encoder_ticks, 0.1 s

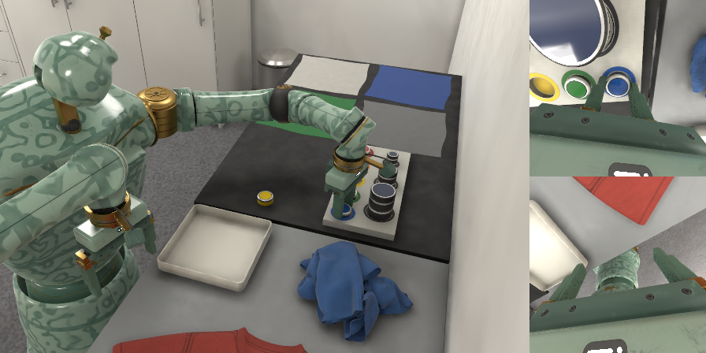R joints 141 35 -87 119 -100 117 -133, 451 -112 913, 0 0 -100, 0 -100 0, 110. L joints 108 53 -68 86 136 -136 82, 626 356 813, 0 0 -100, 0 -100 0, 37. Torso joints 82. Base. Camera 994 -426 1553, -48 63 -61, 80 60 0
3657,2443,1063,3404,907,3378,538,110,3273,2653,1275,3028,3591,503,2986,37,82,0,0,2048

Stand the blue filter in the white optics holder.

3657,2443,1063,3404,907,3378,538,110,3274,2653,1274,3029,3592,502,2987,48,82,0,0,2048
